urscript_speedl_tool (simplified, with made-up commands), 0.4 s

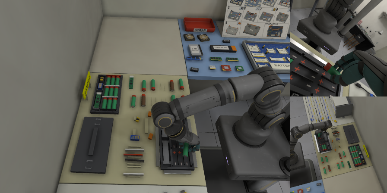R 178 696 347, 0 100 0, 98 0 -22, 14, tips 12 25 105, 20 52 105, 5 52 105. Base. Camera 1558, 3 76 64, 100 -4 0

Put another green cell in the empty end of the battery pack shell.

speedl(in_tool([-0.018, 0.010, 0.038, 0.01, 0.01, -0.20]), a=5)
rq_move(255)
set_thumb([0.000, 0.000, 0.000])
set_index([0.000, 0.000, 0.000])
set_middle([0.000, 0.000, 0.000])
set_base([0.000, 0.000, 0.000])
